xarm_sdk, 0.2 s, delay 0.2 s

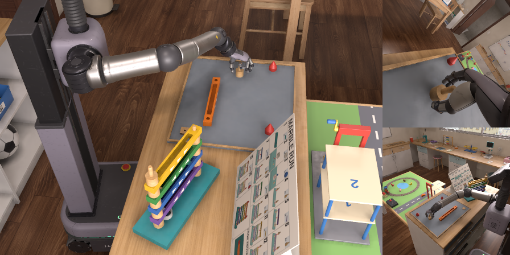R 616 134 855, 0 0 -100, 100 8 0, 43, tips 13 11 105, 19 67 106, 5 67 105, -9 34 56. Base. Camera 447 -1278 1961, -2 70 -71, 100 -1 -3
arm.set_servo_cartesian([616.1, 133.6, 855.3, -179.8, -0.1, 94.6])
arm.set_gripper_position(456)
arm.move_thumb(12.7, 11.1, 104.6)
arm.move_index(19.5, 67.2, 105.6)
arm.move_middle(4.7, 66.8, 105.2)
arm.move_ring(-8.6, 34.0, 55.7)
base.move(0.0, 0.0, 0.0)

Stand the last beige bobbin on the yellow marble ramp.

arm.set_servo_cartesian([616.3, 133.5, 855.5, -179.8, 0.0, 94.5])
arm.set_gripper_position(139)
arm.move_thumb(13.7, 23.1, 104.6)
arm.move_index(17.7, 57.2, 105.7)
arm.move_middle(3.7, 58.8, 105.2)
base.move(0.0, 0.2, 0.0)
